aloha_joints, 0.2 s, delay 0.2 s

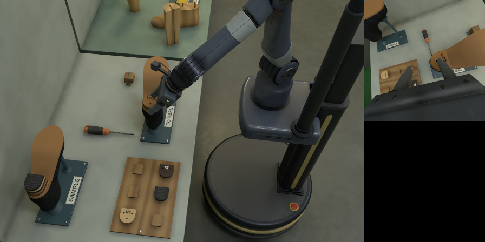R joints -36 20 99 -36 36 -120, 493 222 1060, 58 1 -81, 1 -100 0, 67. Torso joints 526. Base. Camera 291 1036 2067, 7 -60 -80, -99 -13 0
[-0.627, 0.351, 1.735, -0.620, 0.620, -2.094, 0.61, 0.526, 0.000, 0.000, 0.000]

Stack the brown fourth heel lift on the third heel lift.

[-0.828, 0.468, 1.675, -0.707, 0.679, -1.848, 0.66, 0.526, 0.000, 0.000, 0.000]
